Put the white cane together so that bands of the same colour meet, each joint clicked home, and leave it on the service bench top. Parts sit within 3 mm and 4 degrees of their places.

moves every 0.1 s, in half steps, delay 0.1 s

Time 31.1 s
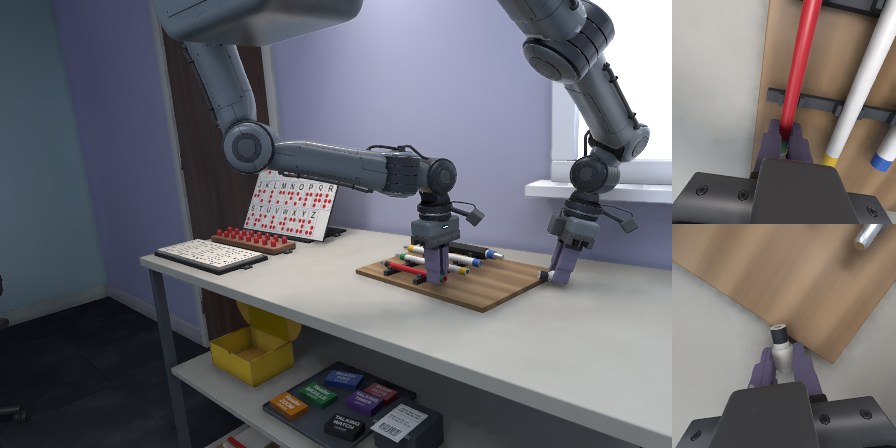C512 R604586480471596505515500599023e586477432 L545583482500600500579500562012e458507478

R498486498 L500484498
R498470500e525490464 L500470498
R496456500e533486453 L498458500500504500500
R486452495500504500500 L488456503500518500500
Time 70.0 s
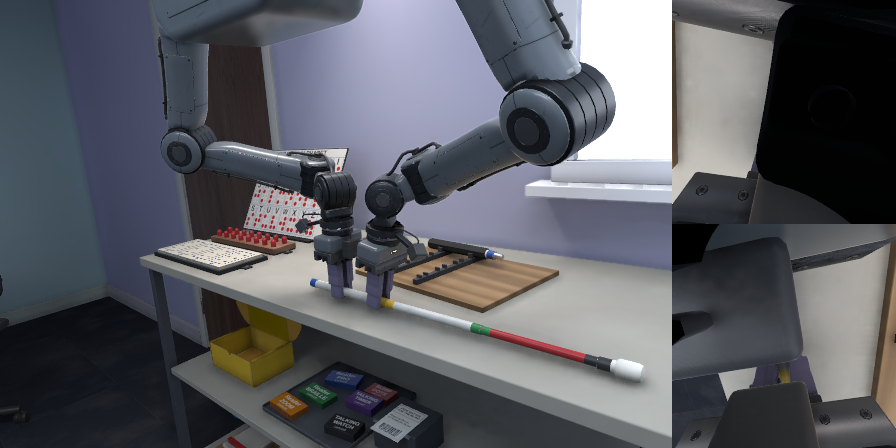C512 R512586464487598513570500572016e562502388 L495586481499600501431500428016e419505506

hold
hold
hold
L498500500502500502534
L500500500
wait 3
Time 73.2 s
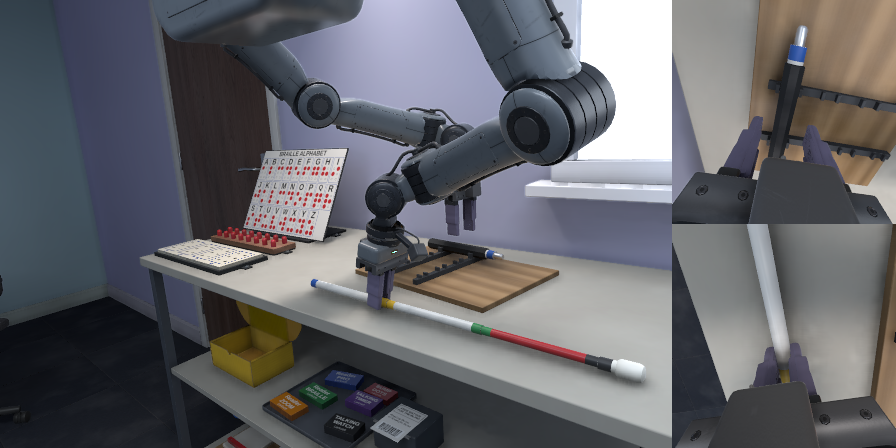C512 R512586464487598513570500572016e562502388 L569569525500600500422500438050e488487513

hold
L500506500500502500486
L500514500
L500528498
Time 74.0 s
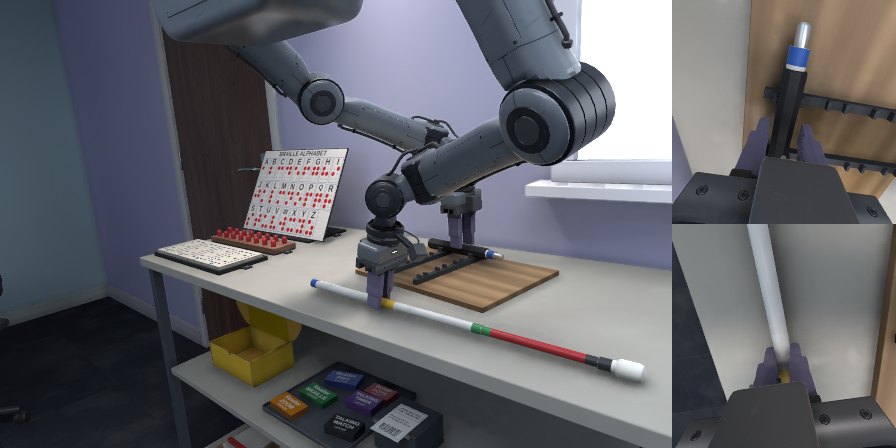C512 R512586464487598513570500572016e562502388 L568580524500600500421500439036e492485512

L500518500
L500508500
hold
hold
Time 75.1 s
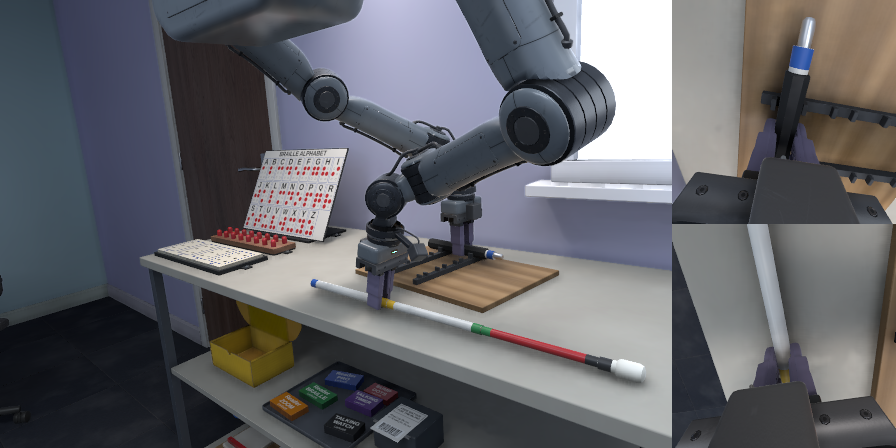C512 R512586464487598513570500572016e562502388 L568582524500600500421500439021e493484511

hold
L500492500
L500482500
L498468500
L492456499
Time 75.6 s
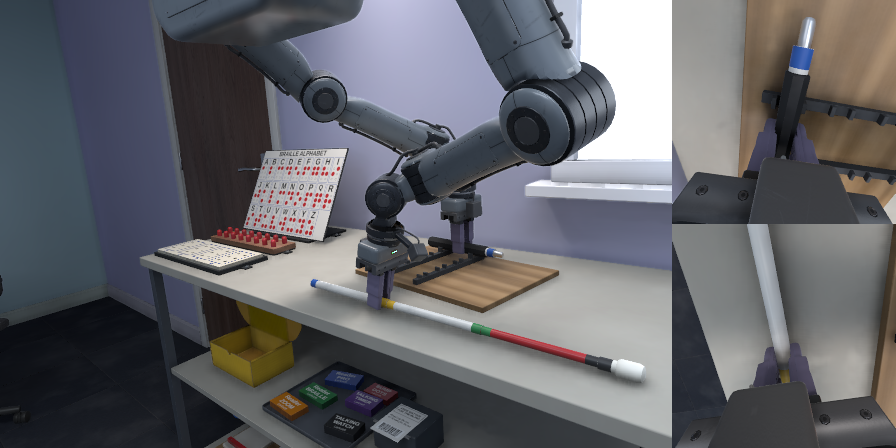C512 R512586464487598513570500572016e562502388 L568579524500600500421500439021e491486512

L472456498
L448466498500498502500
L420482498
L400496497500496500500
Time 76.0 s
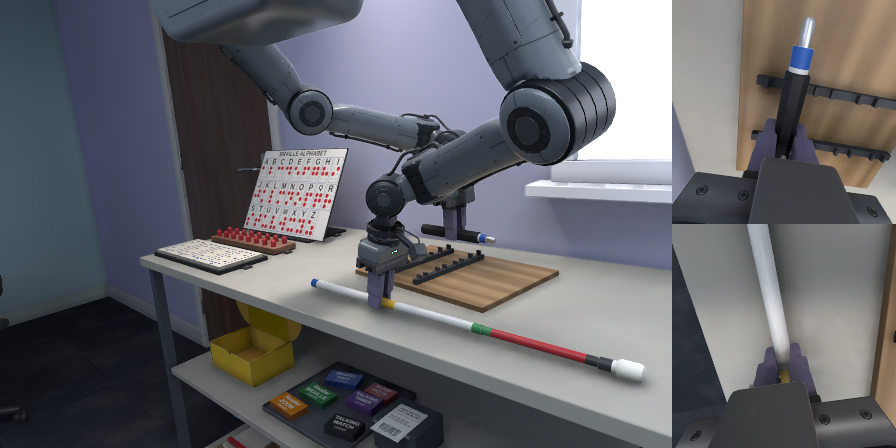C512 R512586464487598513570500572016e562502388 L560571524500600500422500438021e478495511

L383506497500496500500
L379508497498496502500
L381510497498496502500e406542429
L381510497500496502500e404536417
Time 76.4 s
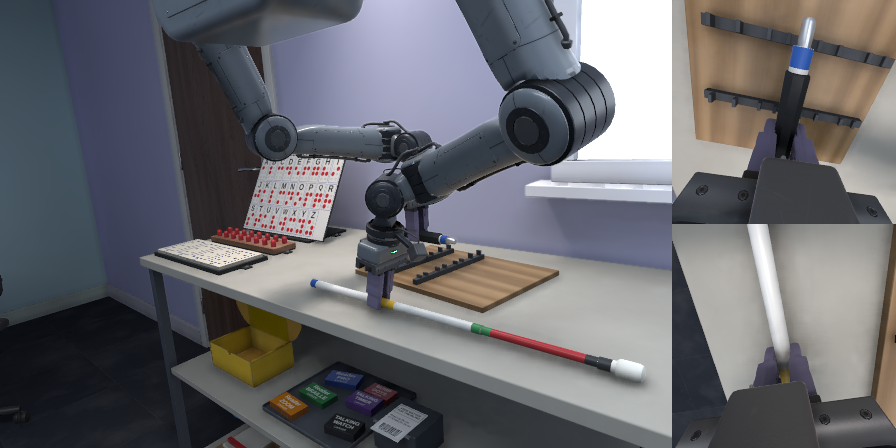C512 R512586464487598513570500572016e562502388 L536571524501600500423501436021e456507500

L379510493500494502500e402526419
L379510495e406514429
L381508497500496500500e411504438
L381508497500496500500e411498442
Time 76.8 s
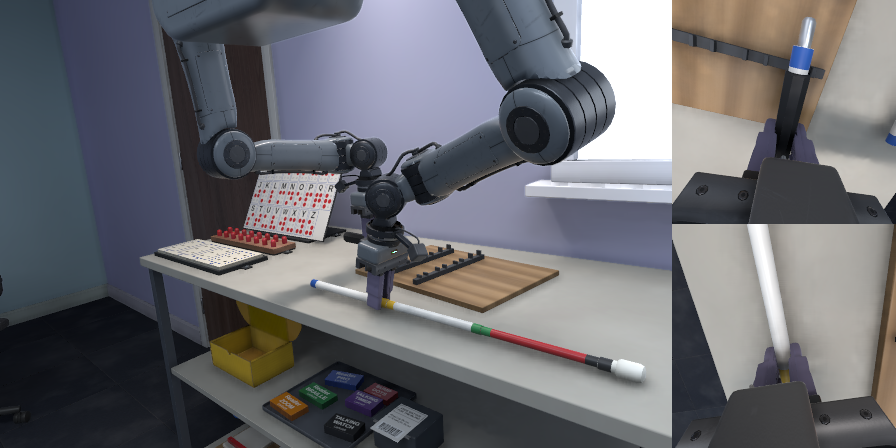C512 R512586464487598513570500572016e562502388 L509573522500600500425500433021e436510484

L381508497500496500500
L383508495500496500500
L383508497500496502500
L383508497500496502500
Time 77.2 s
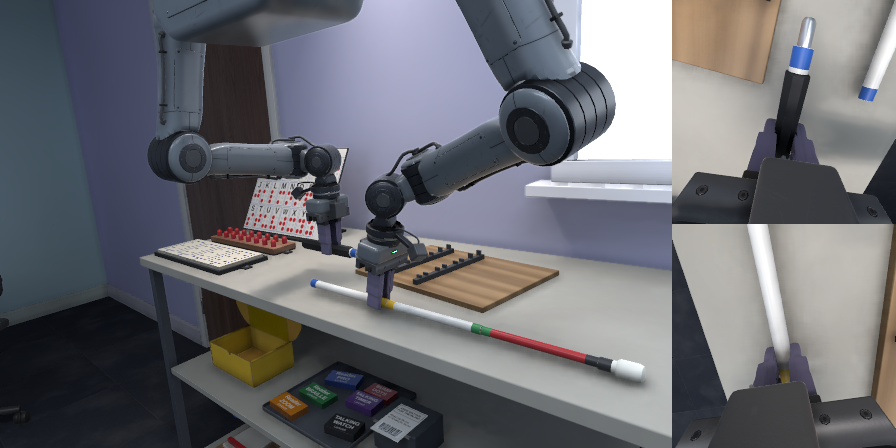C512 R512586464487598513570500572016e562502388 L484575521501600500428501431021e416507475

L387510496500496500500
L397514496500496500500
L423524494e411454515
L453534489500498500500
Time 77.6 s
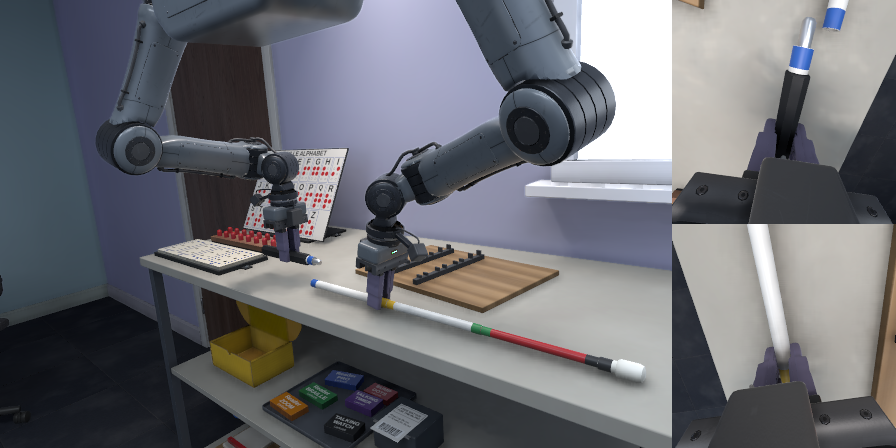C512 R512586464487598513570500572016e562502388 L460578520500600500430500429021e394498476

L483540485
L503536486
L511524487
L511514489
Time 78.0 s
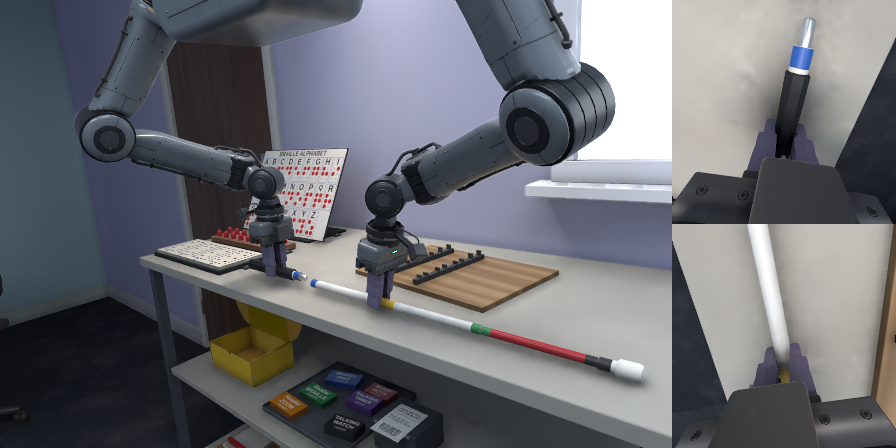C512 R512586464487598513570500572016e562502388 L457586518500600500430500428021e388494481

L508506493
L506500496
hold
hold
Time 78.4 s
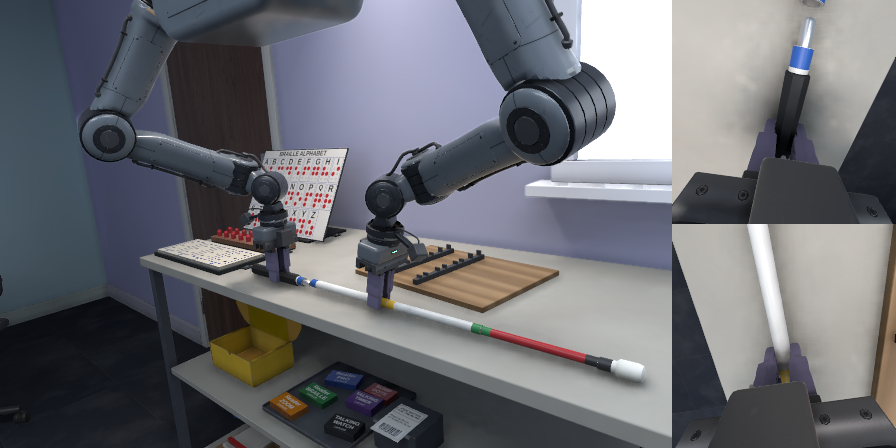C512 R512586464487598513570500572016e562502388 L458587516500600500430500428021e388494482

hold
L502498500
L504498498
L506498496
L508498495
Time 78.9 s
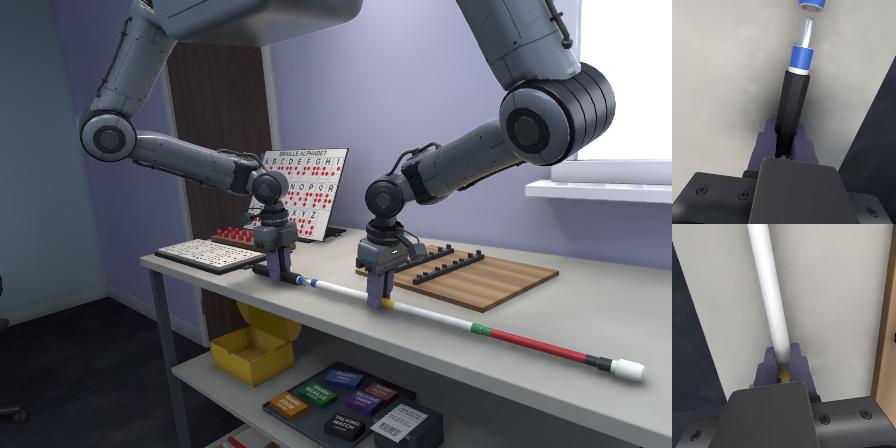C512 R512586464487598513570500572016e562502388 L459587516500600500430500428021e389495481

L510498493
L510498493
L508500493
L506500496
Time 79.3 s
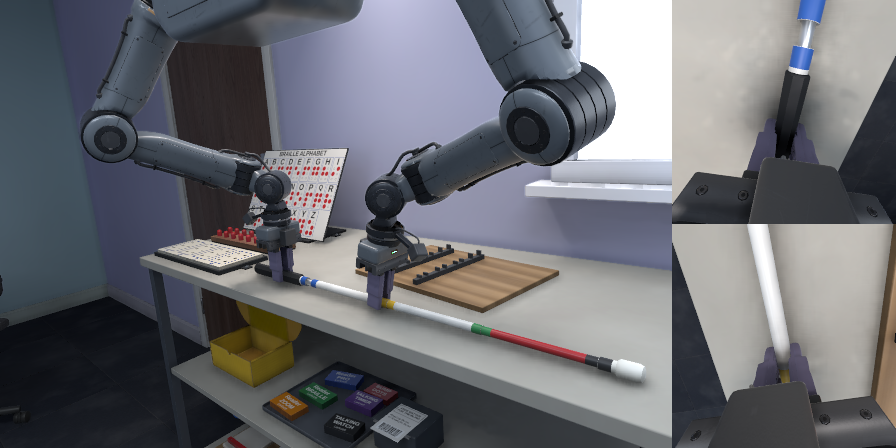C512 R512586464487598513570500572016e562502388 L461586514500600500430500428021e389495481

hold
hold
hold
L504500496
L508500493
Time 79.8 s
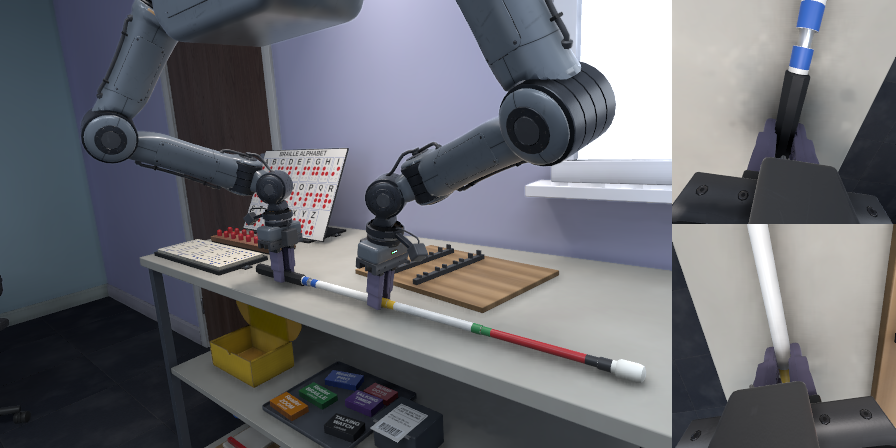C512 R512586464487598513570500572016e562502388 L461586514500600500430500428021e389495481

L509500491
L509498491
R496498502 L509498491498500498500
R494498506502500502500 L507500491
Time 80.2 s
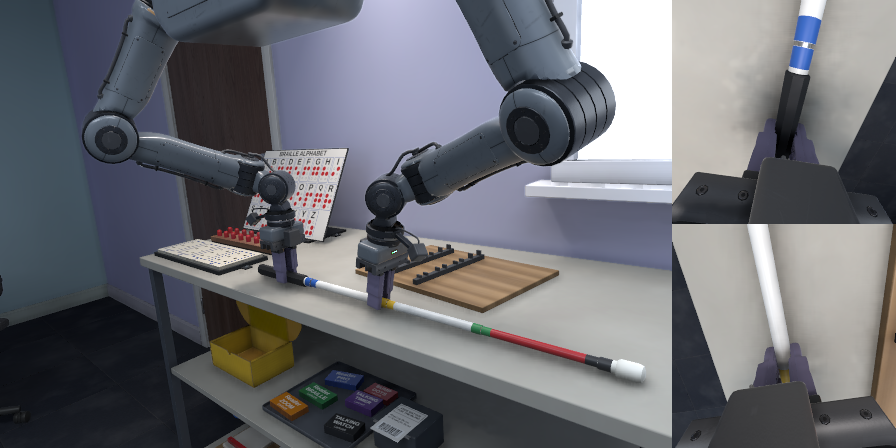C512 R512586464487598513570500572016e562502388 L463586512500600500430500428021e390496481

R491498509 L509498489498500496500
R485496513504500504500 L513498487496500496500
R483496515504500506500 L515498485
R481494517 L519498481493500492500
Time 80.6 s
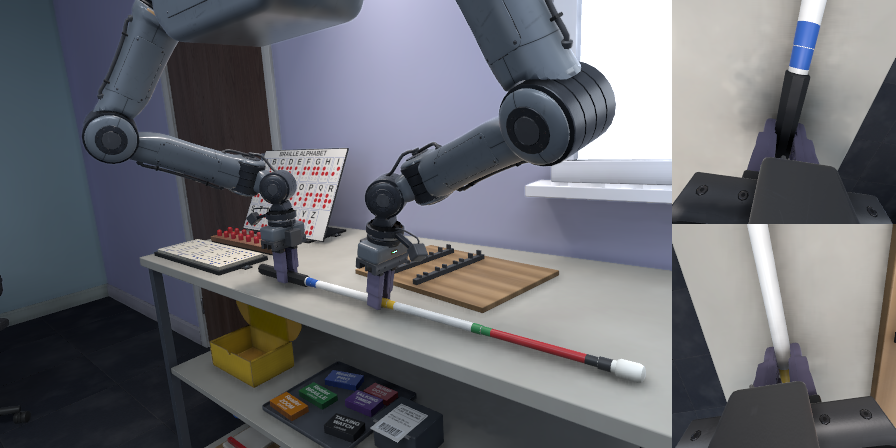C512 R512586464487598513570500572016e562502388 L464586512499600501430500428021e390496482

R481494517506500506500
hold
hold
hold
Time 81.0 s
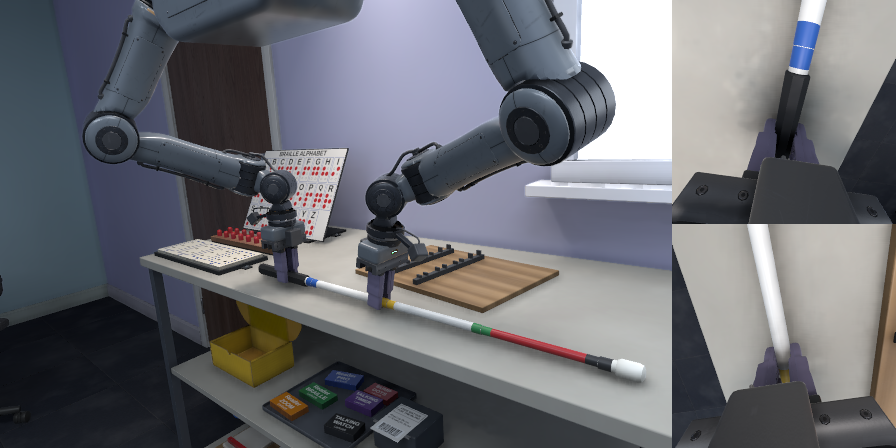C512 R512586464487598513570500572016e562502388 L464586512499600501430500428021e390496482

R485496511504500504500 L513500485494502494500
R490496507502500502500 L507500489496500496500
R496498502 L502500496498500498500
R500500498500500500500 L498502500
R502500498 L498502502500500500500
L496500502500500500500
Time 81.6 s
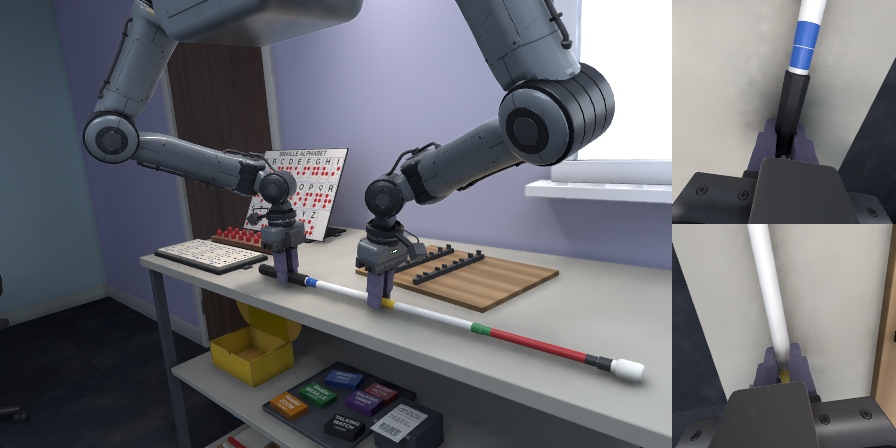C512 R512586464487598513570500572016e562502388 L463586512500600500430500428021e390496482

hold
hold
R502502498 L498502502
R502504500 L498504502
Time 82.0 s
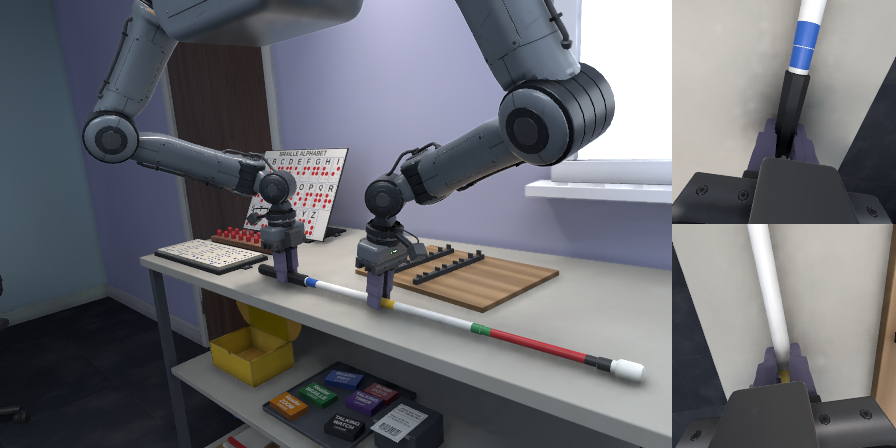C512 R512586464487598513570500572016e562502388 L463586512500600500430500428021e390495482

R500504500 L500508500498500498500
R500504500 L500508500
L500506500
R500500500502500502500 L500504498
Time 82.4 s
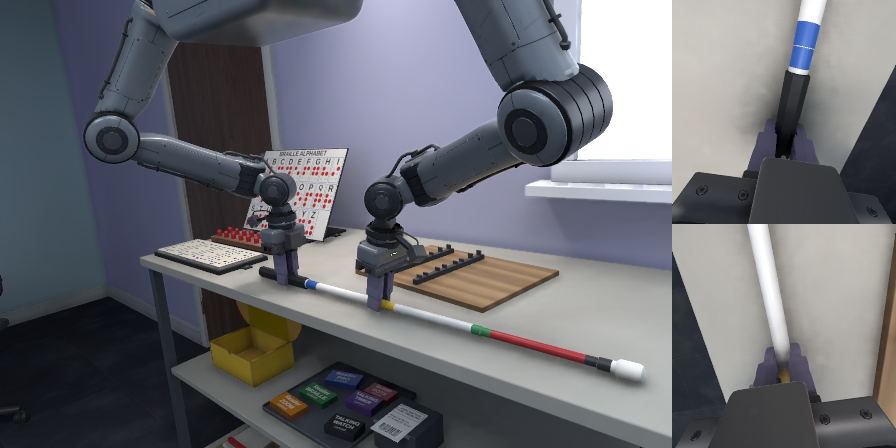C512 R512587464487598512570500572016e561502389 L464588512500600500430500428021e390496483

hold
R498498502 L500502500
hold
hold
hold
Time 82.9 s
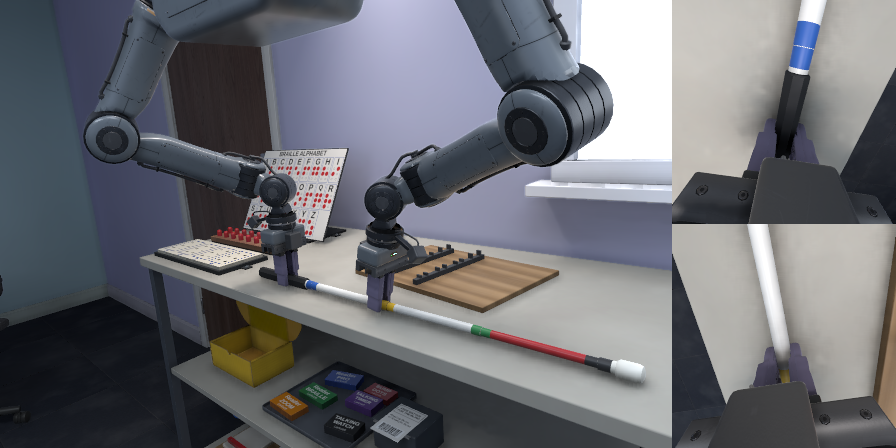C512 R512587464487598512570500572016e562502389 L464588512500600500430500428021e390496483

hold
Le506502479
Le514506451
Le519506434
Le523506434
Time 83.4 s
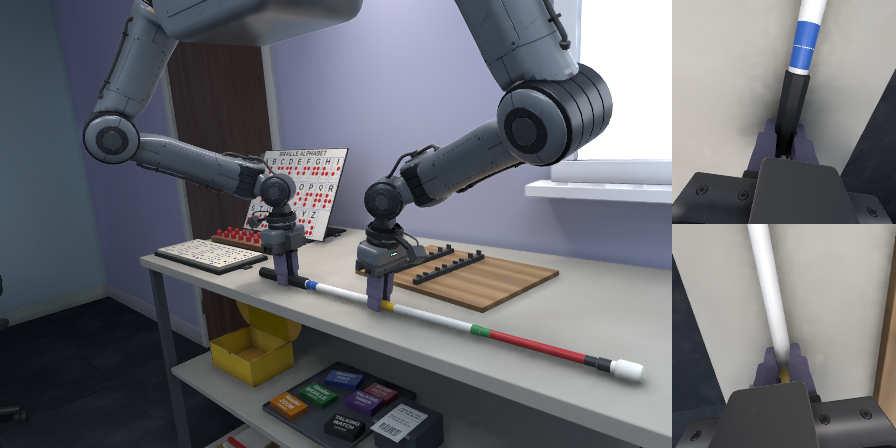C512 R512587464487598512570500572016e561502389 L464588512500600500430500428021e392496474

Le525504438
Le528502440
Le530502444
R500498500502500502534 L502502498500500500529e528502452
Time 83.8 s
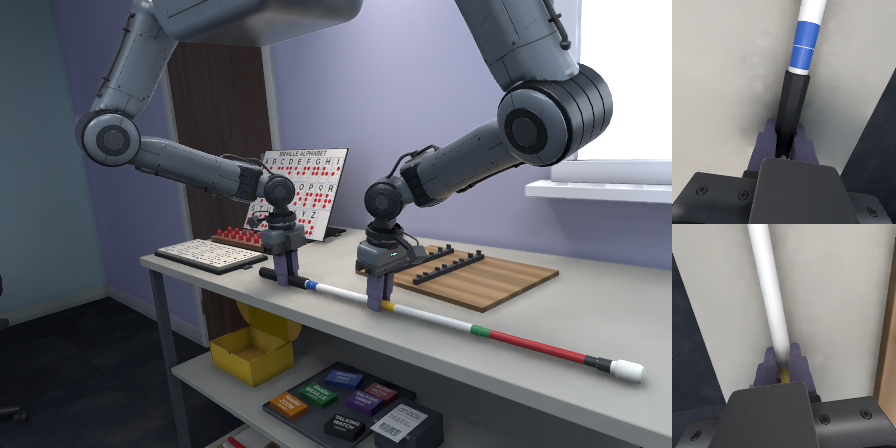C512 R512587464487598512570500572016e562502389 L463588512500600500430500428021e398497462

Le520500470
R502498500 L502502496
hold
R500500500
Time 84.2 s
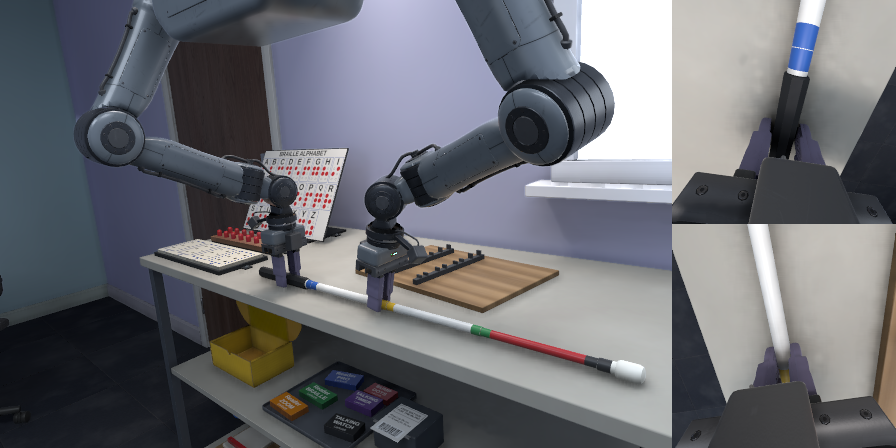C512 R512587464487598513570500572022e562502388 L464588511500600500430500428045e400497458

hold
hold
R500494500 L500494502
R500486502 L498486502
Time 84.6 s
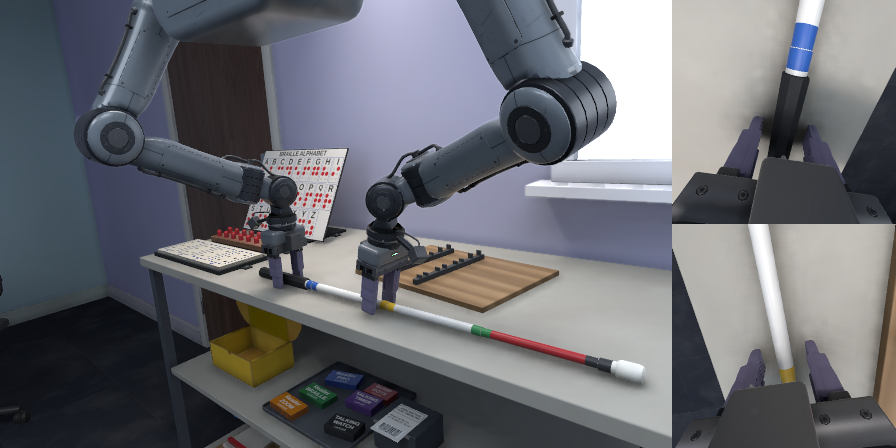C512 R512587464486598513570500572050e562502388 L464588511500600500430500428050e400497458

R500474502 L498474502
R500464502 L500462502
R506452506 L509452507
R513442513e493506513 L515444513
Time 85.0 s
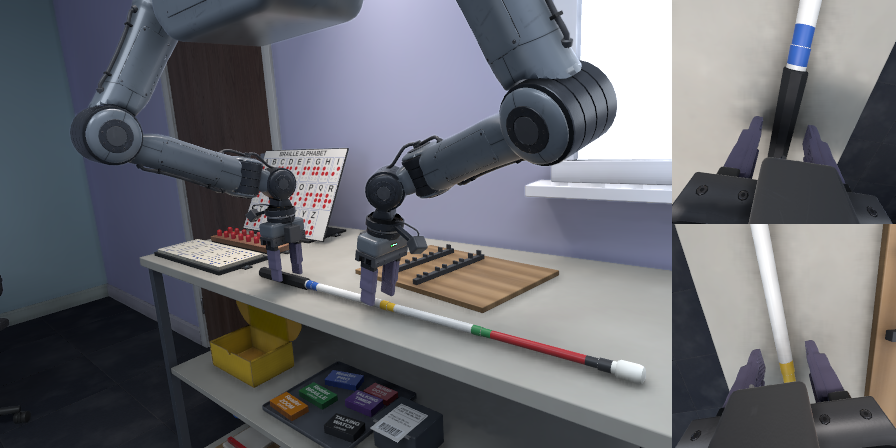C512 R513580465486598513570500572050e561502387 L464582512500600500430500428050e401496455

R520438523e490508529 L522438522
R526438530e502504548 L526436528
R528442530e527492562 L528440530
R528448528e549478567 L526450526
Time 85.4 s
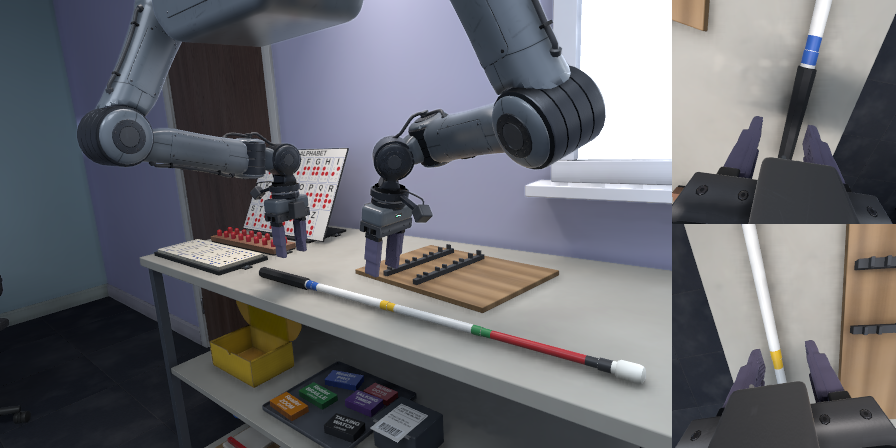C512 R517567470486598514570500571050e563502396 L468568517500600500430500428050e411498451

R520464521e550472556 L519464519
R511478511e541474541 L511478511
Re524486520
R502498500 L502498502
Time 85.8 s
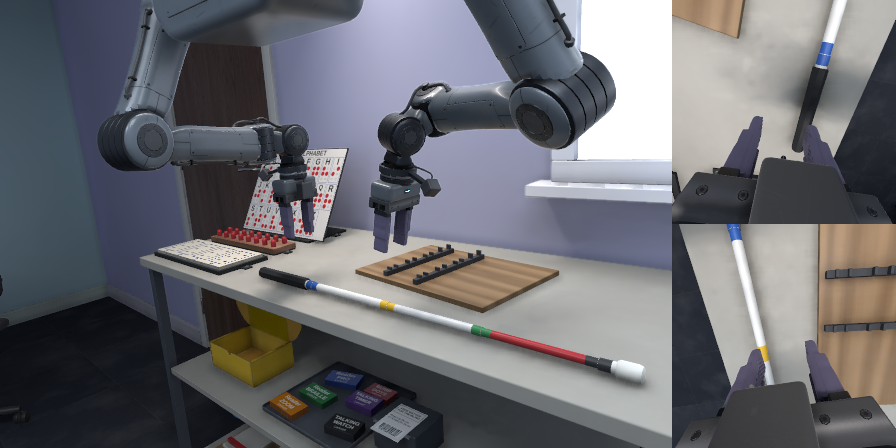C512 R521560473487598514570500572050e572497404 L472561521500600500430500428050e415500451

hold
L500500500
hold
hold
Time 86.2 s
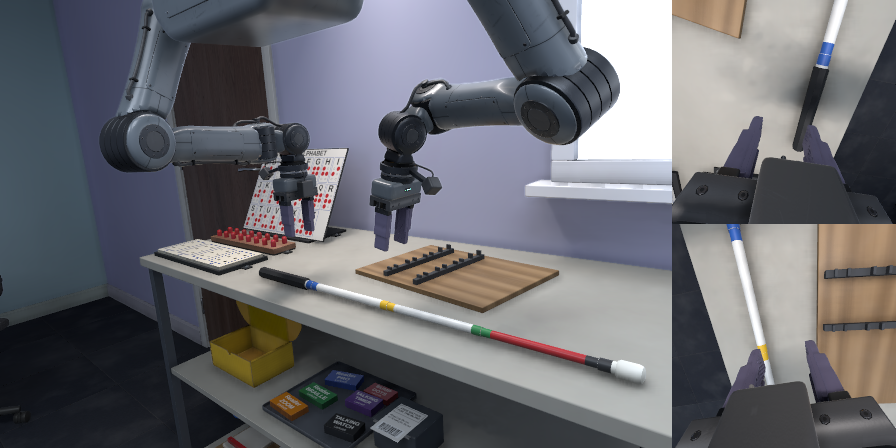C512 R521560473486598513570500572050e572497404 L472561521500600500430500428050e415500451

hold
hold
hold
hold
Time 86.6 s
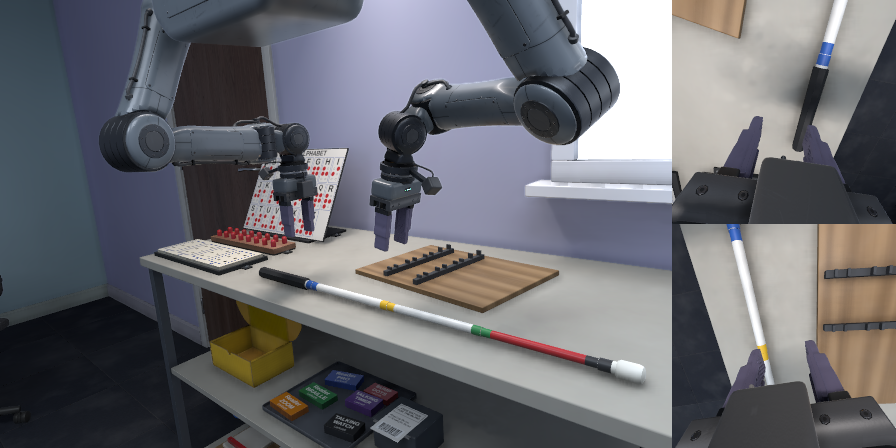C512 R521560473486598513570500572050e572497404 L472561521500600500430500428050e415500451

hold
hold
hold
hold
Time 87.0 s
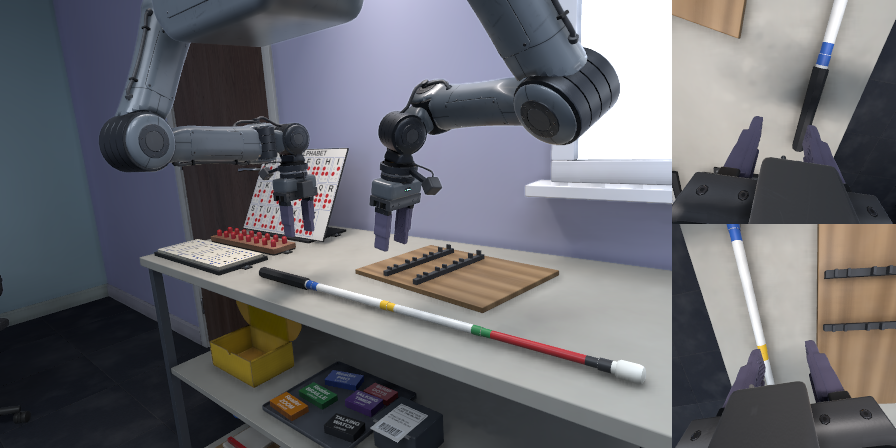C512 R521560473486598513570500572050e572497404 L472561521500600500430500428050e415500451

done
